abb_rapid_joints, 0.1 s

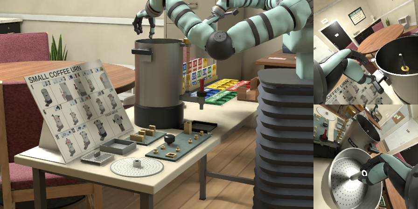R joints 23 88 -15 139 91 -73 57, 374 -266 311, 0 -1 -100, 91 41 0, 11, tips 13 25 104, 20 48 105, 6 49 105. L joints 61 30 -24 88 81 -83 41, 591 43 372, 6 -35 -93, -82 51 -25, 41, tips 13 -12 104, 20 -65 105, 6 -66 106. Torso joints 308. Base. Camera 311 1824 548, 13 -96 -24, -99 -13 0
T_ROB_R: MoveAbsJ [22.6,87.9,-14.7,138.6,90.6,-73.2,56.7], vmax, fine, tool0;
T_ROB_R: g_MoveTo 11.0;
T_ROB_R: Set_thumb [12.5,24.8,104.2];
T_ROB_R: Set_index [20.5,47.8,105.0];
T_ROB_R: Set_middle [5.8,49.0,105.4];
T_ROB_L: MoveAbsJ [60.7,29.5,-24.2,87.7,81.4,-82.7,40.6], vmax, fine, tool0;
T_ROB_L: g_MoveTo 40.8;
T_ROB_L: Set_thumb [12.6,-12.4,104.1];
T_ROB_L: Set_index [20.0,-65.5,105.2];
T_ROB_L: Set_middle [5.9,-66.2,105.7];
Set_torso [308.0];
Set_base [0.0,0.0,0.0];

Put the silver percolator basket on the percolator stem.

T_ROB_R: MoveAbsJ [36.1,87.8,-16.9,136.7,102.1,-81.3,60.3], vmax, fine, tool0;
T_ROB_R: g_MoveTo 0.0;
T_ROB_R: Set_thumb [12.9,36.8,100.9];
T_ROB_R: Set_index [19.3,43.0,103.1];
T_ROB_R: Set_middle [4.4,41.8,101.4];
T_ROB_L: MoveAbsJ [60.7,29.4,-24.2,87.5,81.4,-82.5,40.4], vmax, fine, tool0;
T_ROB_L: g_MoveTo 40.7;
T_ROB_L: Set_thumb [12.8,-12.4,104.1];
T_ROB_L: Set_index [20.0,-66.1,105.1];
Set_torso [308.8];
Set_base [0.0,-0.1,0.0];
